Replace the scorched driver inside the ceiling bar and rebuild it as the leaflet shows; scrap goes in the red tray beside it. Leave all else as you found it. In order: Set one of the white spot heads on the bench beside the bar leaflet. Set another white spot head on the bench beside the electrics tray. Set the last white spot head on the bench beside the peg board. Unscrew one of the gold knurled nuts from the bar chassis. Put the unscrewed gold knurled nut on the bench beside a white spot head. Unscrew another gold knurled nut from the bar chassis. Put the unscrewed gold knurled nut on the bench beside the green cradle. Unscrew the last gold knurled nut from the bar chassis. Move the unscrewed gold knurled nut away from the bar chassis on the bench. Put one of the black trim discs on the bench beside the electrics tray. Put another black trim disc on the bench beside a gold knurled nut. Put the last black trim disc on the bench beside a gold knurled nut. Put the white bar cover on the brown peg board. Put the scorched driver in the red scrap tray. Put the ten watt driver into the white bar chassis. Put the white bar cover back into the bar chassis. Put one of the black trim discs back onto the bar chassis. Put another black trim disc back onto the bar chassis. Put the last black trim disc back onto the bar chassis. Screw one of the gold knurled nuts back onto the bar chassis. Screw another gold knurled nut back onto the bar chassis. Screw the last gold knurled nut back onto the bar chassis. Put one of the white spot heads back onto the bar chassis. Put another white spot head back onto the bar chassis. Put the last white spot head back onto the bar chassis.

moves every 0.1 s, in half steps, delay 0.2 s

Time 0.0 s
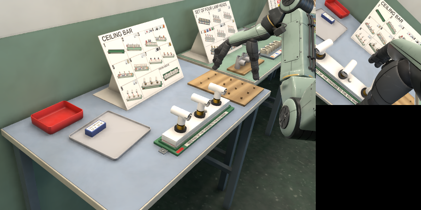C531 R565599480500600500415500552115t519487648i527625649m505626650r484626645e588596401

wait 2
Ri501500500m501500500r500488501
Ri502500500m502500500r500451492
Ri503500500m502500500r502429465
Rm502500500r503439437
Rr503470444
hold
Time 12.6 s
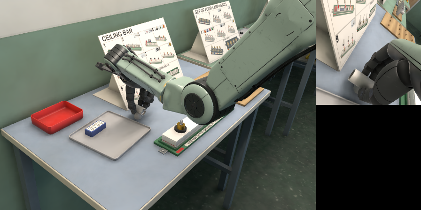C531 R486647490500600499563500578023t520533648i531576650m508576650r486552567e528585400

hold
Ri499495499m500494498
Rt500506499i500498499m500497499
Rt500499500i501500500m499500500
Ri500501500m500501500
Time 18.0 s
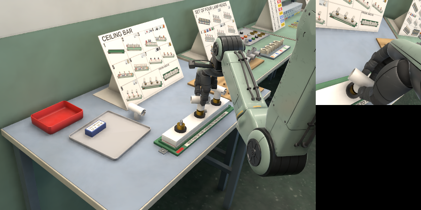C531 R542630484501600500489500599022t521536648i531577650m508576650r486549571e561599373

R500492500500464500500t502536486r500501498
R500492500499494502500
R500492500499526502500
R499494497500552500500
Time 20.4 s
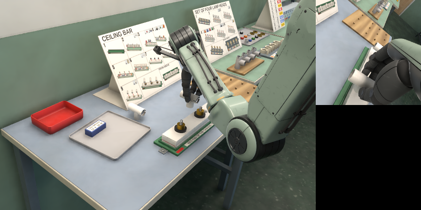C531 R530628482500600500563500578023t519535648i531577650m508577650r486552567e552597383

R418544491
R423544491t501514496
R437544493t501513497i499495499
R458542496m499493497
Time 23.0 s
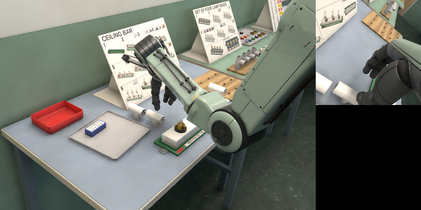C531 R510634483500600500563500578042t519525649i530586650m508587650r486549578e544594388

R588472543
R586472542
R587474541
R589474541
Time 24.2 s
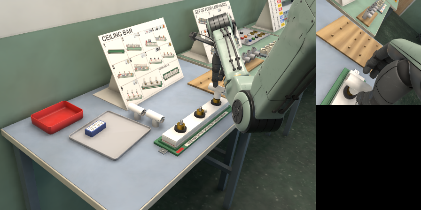C531 R562624508500600500562501578042t519525649i530587650m508587650r486548580e558592400

hold
R498504499
hold
R500500500
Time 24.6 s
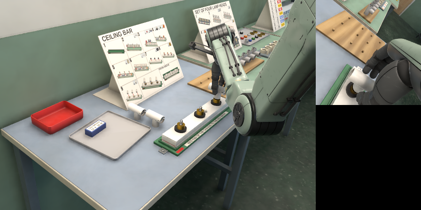C531 R562631508500600500563500578042t519525649i530587650m508587650r486548580e558592399

Rt500502500i500498500m500497500
Rt500506500i500494500m500494500
hold
Rt500505500i500494500m500494500
Rt500505500i500494500m500494500
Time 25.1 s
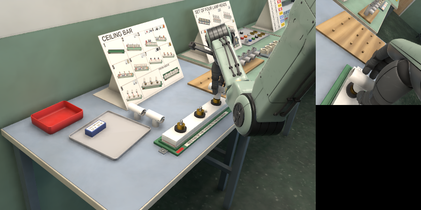C531 R562631508500600500563500578038t519527649i530584650m508585650r486548580e558592399

Rt500504500i500494500m500494500
Rt500505500i500499500m500497500
Rt500506498i500496498m500496498
Rt502520494i499489497m499490496r500501497
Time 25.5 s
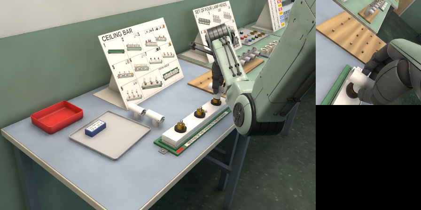C531 R562631508500600500563500578026t520533649i530578651m508578651r486548580e558592399

Rt503533487i498482494m499484492r500500496
Rt504536486i497481494m499482492
R500496500t504536485i497480493m499481491r500500497
R500494500500496500500t504536486m499482492r500500497
R500492500500472500500r500500497
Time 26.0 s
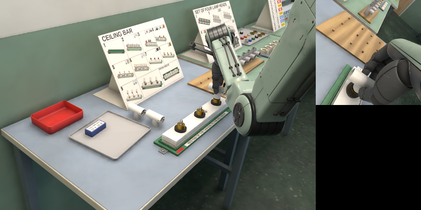C531 R562631508500600500563500578022t520536648i531577650m508577650r486548576e558592399

R500492500500448500500r500501497
R501492498502438501500r500501497
R500492500501436503500
R500494500499436502500r500501497
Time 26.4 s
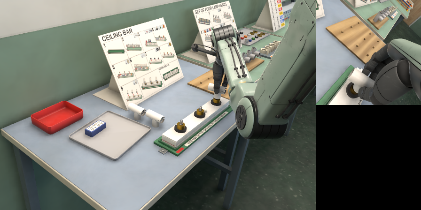C531 R562630508500600500550500586022t520536648i530577650m508576650r486548573e560593396

R500494500500436500500
R500494500502436501500
R500494500501434503500r500501498
R501492498501438503500
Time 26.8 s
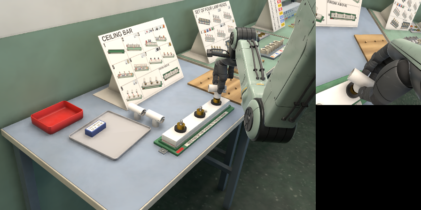C531 R562630508501600499504501600022t520536648i530577650m508576650r486550569e565594395

R500492500501460503500
R500492500499488502500
R500492500499522502500
R498492499500552500500
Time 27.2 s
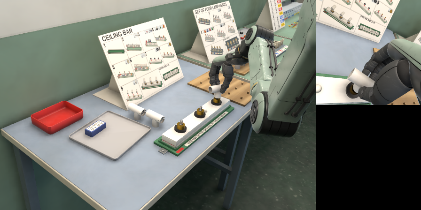C531 R562630508500600500457500590022t520536648i530576650m508576650r486551567e569592400

R499494497500564500500
R499494497500564500500
R500494500501564498500
R500496500501564498500
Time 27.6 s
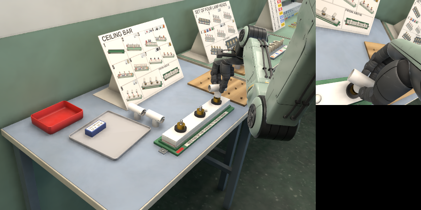C531 R562629508499600500487500599022t519535648i531576650m508577650r486551567e566594396

R498494499501566498500
R499498497498568499500
R500500500498564499500
R499500502499542497500
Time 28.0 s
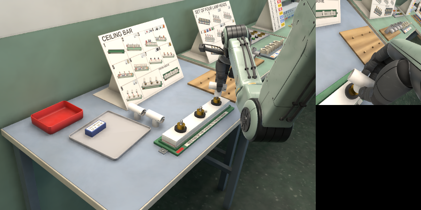C531 R562628508499600501536500593022t519535648i531576650m508577650r486551567e561594395

hold
hold
hold
R499484502
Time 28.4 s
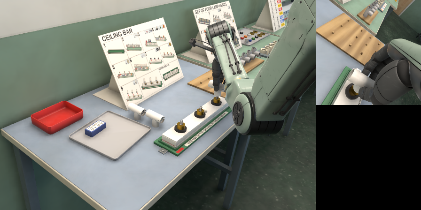C531 R562628509500600500563500578022t519535648i531576650m508577650r486551567e558592399

R498470508t504530489i498484495m499485494r500501500
R494480526t504525492i498487496m499488496
R490502544t503522493i498488496m499489496
R487524567t503519494i499489497m499490496
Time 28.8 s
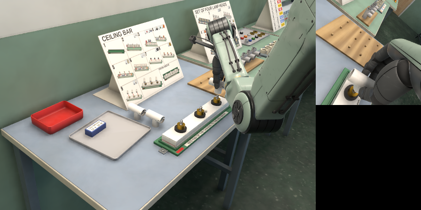C531 R562625509500600500563500578022t519535648i531576650m508577650r486551567e558591401

R483538578t502517495i499490497m500491497
R482542576t502516496i499491498m500492497
R484538572t502515496
R487534562m499493497
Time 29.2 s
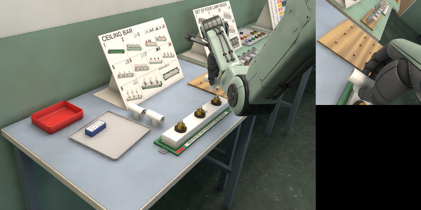C531 R559629523500600499563500578023t520535648i531576650m508577650r486552567e556585413

R488530554t502515496i499492497
R489532548t501514497
R490532541i499493498m500494498
R491532533
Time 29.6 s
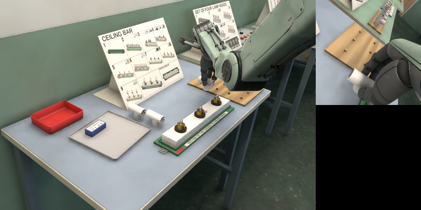C531 R556637537500600499563501578023t520534649i531576650m508577650r486552567e553575426

R494534526
R497530516
R497524507
R497514501t502513496
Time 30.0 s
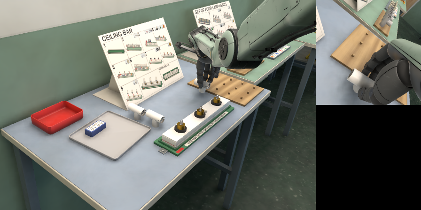C531 R554643544500600499563500578023t520534649i531577650m508577650r486552567e551565437

hold
hold
R500502500
hold
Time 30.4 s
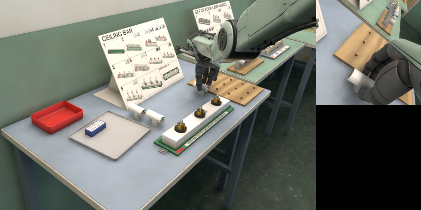C531 R554648546500600500563500578023t520534649i531577650m508577650r486552567e551562439

hold
Rt501511497i499494498m500495498
Rt500505499i500497499m500498499
Rt500499500i500501500m500501500
hold
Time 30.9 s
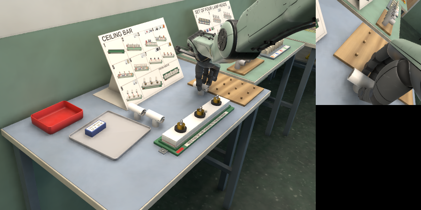C531 R554648546500600500563500578023t520534648i531576650m509577650r486552567e551562439

Ri500501500m500501500
Rt500499500i500501500m500501500
Rt500498500i500503500m500503500
R500496500t500494500i500507500m500506500r500499502
R500476500t500495500i500506500r500497507
R501456498500498500500t500498500i500503500r500497508
R502454490500494500500r500497508
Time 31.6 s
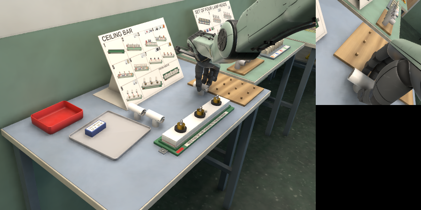C531 R554648546500600500563500578031t520530649i531581650m509581650r486552567e551562439

R505458480500490500500r500499506
R506468468499486502500
R510478456499484502500
R514484447498484499500r500500501
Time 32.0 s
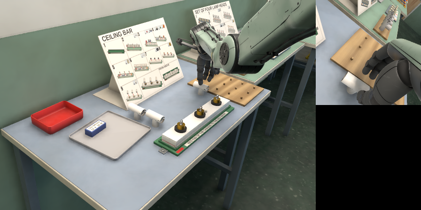C531 R554638544500600501559499580037t520528649i531584650m509584650r486548577e552570432

R513486438498484499500
R515488430500482500500
R518488424499480502500
R519488416497478501500
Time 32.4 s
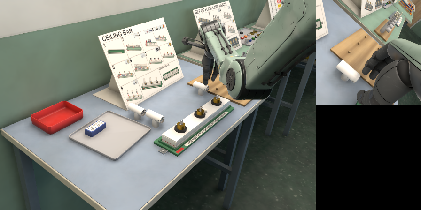C531 R557633532500600500549500587037t520528649i531584650m509584650r486548579e556582418

R519492416498476499500
R515506434498480499500
R510520456497486501500
R506538478497492501500
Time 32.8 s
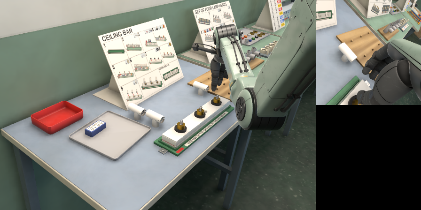C531 R561631515500600501534499594037t520528649i531584650m509584650r486548579e561592400

R503548493500494500500
R501542498
R498528499
R498512499
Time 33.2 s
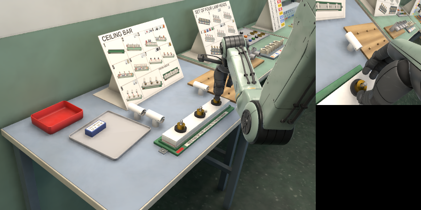C531 R562638509500600500526500597037t520528649i531584650m509584650r486548579e562595393

hold
hold
Rt500502500i500497500m500497500
Rt500505500i500494500m500494500
Ri500494500
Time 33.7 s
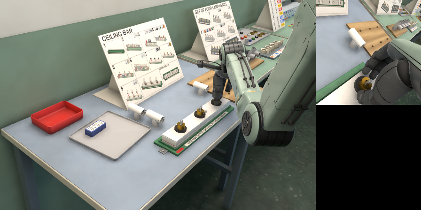C531 R562642508500600500526500597037t520528649i531584650m509584650r486548579e562595392

Rt500504500i500494500m500494500
Rt500504500i500494500m500494500
Ri500494500m500494500
Rt499504500i500494500m500494500
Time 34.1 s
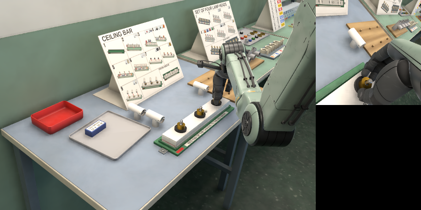C531 R562642508500600500526500597025t520533649i531577650m509577650r486548579e562595392

Rt499500500i500498499m500498499
R501502498t501515496i498492497m499492496r500500499
Rt503530489i497486494m499486493r500500496
R501500498498494499500t504539483i497481492m498481490
R500500500498472499500m499482491r500500496
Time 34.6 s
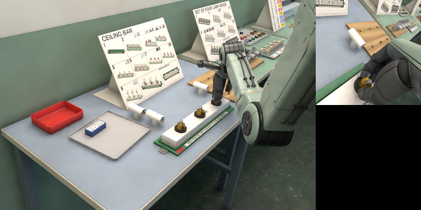C531 R562642509500600501526499597019t520535649i531572650m509574650r486548579e562595392

R500500500499452502500i496480492m499481491r500500497
R500500500499444502500t504537484r500500497
R500500500500442500500r500501497
R500500500500442500500r500501497
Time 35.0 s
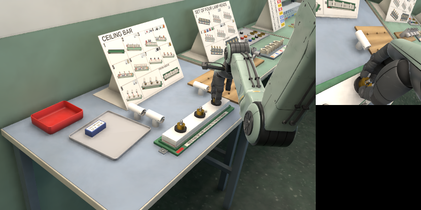C531 R562642508500600500506500600015t520537648i532571649m508572649r486548574e564595393

R500500500499440502500
R500500500499442502500r500501497
R500500500499462502500
hold
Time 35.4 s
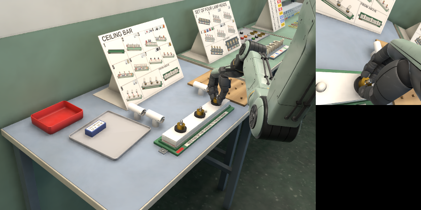C531 R562642508501600500462500592016t520537648i530572650m508572649r486549571e568593397

Rr500502498
hold
R500500500t503530488i498484494m499485493r500501499
Rt501512497i499494498m499494498r500499501
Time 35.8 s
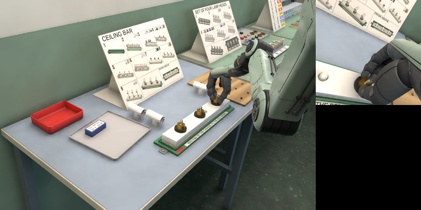C531 R562642508500600501446500584016t520537648i530572650m508572649r486550569e570592400

Rt500499500i499500500m500501500
Ri499501500r500499501
Ri500501500
Rt501500500i500501500m500501500
R502500501t500498500i500503500m500502500
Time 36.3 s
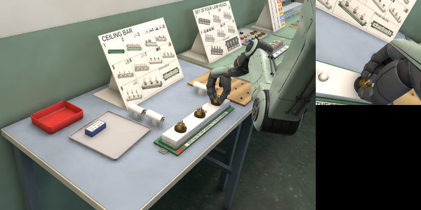C531 R562642508500600500447500585019t520535648i530573650m508574650r486551568e570592401

R508500517t500495500i500507500m500507500r500499503
R517500530t499495500i500507500m500507500r500499506
R527500508t499497500i500504500r500499507
R528500469t499500500m500501500r500499507
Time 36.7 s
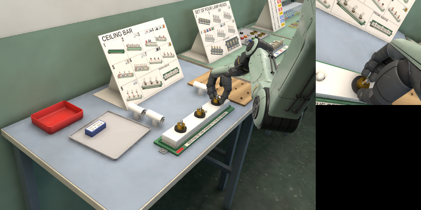C531 R563642511500600500447500585028t520531649i531578650m508578650r486550570e570591402

R491498449t500501500r500499505
R446498451t500502500r500500504
R441502486i500491498r500500502
R463504527i500495499
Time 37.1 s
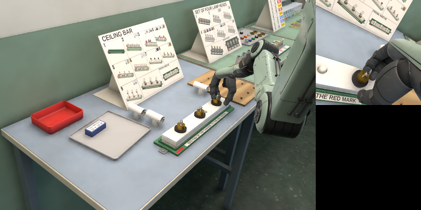C531 R564641506500600501447499585036t519530649i531588651m508583650r486548578e571592399

R509500551i500499500m500495499
R546500543m500499500
R556498508
R539498472t495506499
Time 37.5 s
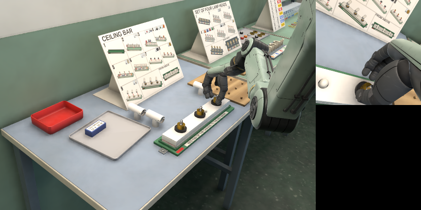C531 R560642511500600499447501585034t524527649i531580650m508580650r486548579e569591402

R491500449t499502500
R444500450
R441504486i500492499
R465506528i500496499
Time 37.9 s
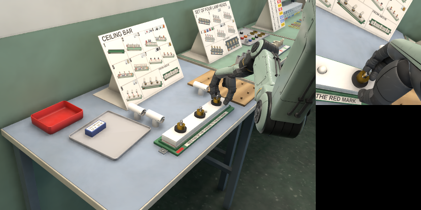C531 R564641506500600501447499585034t519532649i531587651m508583650r486548579e571592399

R510500549i500499500m500496499
R546500543m500499500
R555498510i500501500
R541496473t495506499
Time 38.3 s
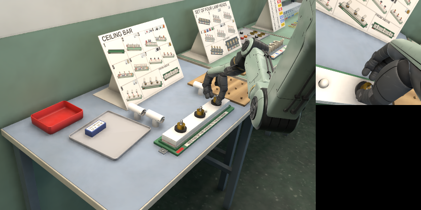C531 R560642510500600499447501585034t524527650i531580650m508580650r486548579e569591402

R491498449t499502500
R444500450
R441502486t501500500i500492499
R465506528
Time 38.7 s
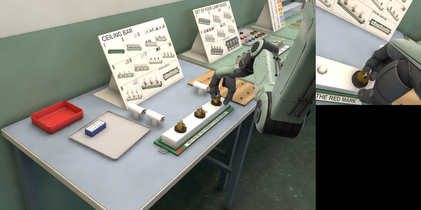C531 R564641506500600501447499585034t519532649i531587651m508582651r486548579e571592399

R512500550i500499500m500496498
R547500542m500499499
R553498509
R539496472t495506499m500501501
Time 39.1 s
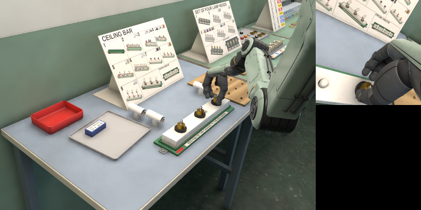C531 R561642510500600499447501585034t524527650i531580650m508580650r486548579e569591402

R492500450t499502499
R446500451
R441502486t501499500i500492499
R465504528i500496499m501494498
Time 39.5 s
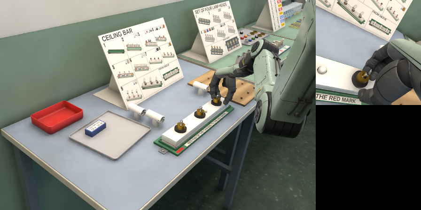C531 R566641507499600501447499585033t519532649i531588651m508581650r486548579e571592399

R509500551i500499500m500496498
R546500543m500499499
R556498508t497503499i500501500
R540498470t495507499
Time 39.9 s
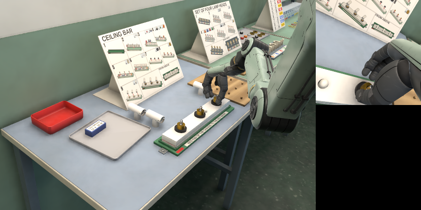C531 R559641510500600500447500585032t522529649i531580650m508581650r486548579e569591402

R491500449t499502500
R444498450
R441502486i500492499
R465506528i500496500
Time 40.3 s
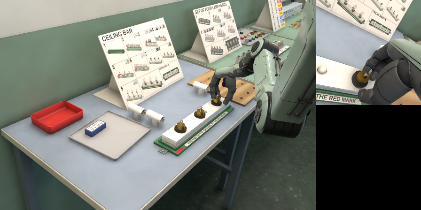C531 R564641506500600501447499585034t519532649i531587651m508583650r486548579e571592399

R511500552i500499500m500495499
R546500543m500499500
R554498507
R540496470t496507498
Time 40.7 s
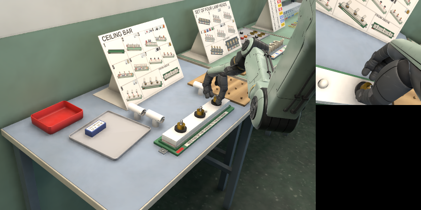C531 R560641511500600499447501585034t524527650i531580650m508580649r486548579e569591402

R492498450t499502499
R445500452
R441504486
R464504525i499496499
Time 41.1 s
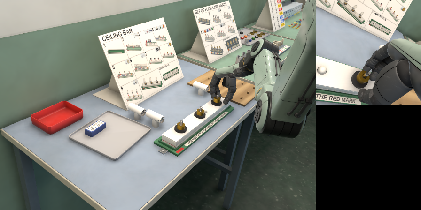C531 R566641507499600501447499585032t519532648i531588651m508580649r486548579e571592399

R503498532i500499500m500496499
R528500511m500499500
R527500499i500501500
Rt499501500m500501500
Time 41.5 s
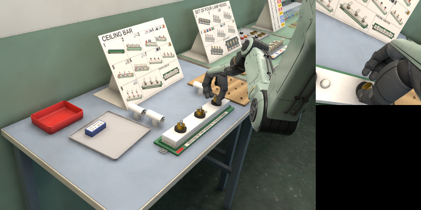C531 R560641508500600500447500585030t521531649i531580650m508580650r486548579e568592400

hold
hold
hold
hold
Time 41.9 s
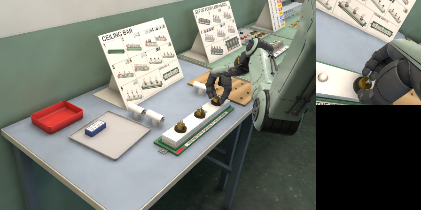C531 R562641508500600500447500585030t519532648i531581650m508581650r486548579e570592401

R509500518
R519500531
R528498506
R526500468
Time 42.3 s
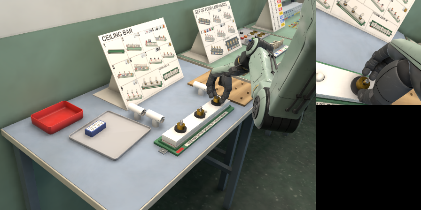C531 R563641511500600500447500585031t519531649i531581650m508581650r486548579e570591402

R487498448
R443498451
R442502491i500491499
R468506531m501493498
